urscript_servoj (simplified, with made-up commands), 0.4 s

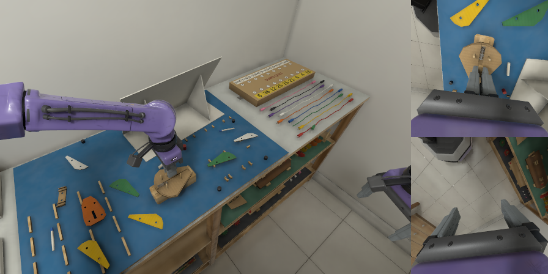R joints 147 103 44 128 39 132 -122, 360 -401 146, -1 0 -100, 97 22 -1, 94. L joints 126 32 49 108 -44 -76 29, 472 133 112, 0 0 -100, 77 64 -1, 9. Torso joints 726. Base. Camera 130 5 623, 69 4 -72, 6 -100 0
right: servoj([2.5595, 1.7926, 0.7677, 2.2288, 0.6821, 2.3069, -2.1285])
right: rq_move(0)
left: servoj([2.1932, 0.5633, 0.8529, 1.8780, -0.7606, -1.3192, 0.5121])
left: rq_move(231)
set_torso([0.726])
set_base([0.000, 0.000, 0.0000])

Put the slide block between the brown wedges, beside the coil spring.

right: servoj([2.5609, 1.7903, 0.7652, 2.2271, 0.6843, 2.3043, -2.1267])
left: servoj([2.1519, 0.5486, 0.8356, 1.8685, -0.8095, -1.2700, 0.5054])
left: rq_move(255)
set_base([0.000, 0.000, -0.0003])
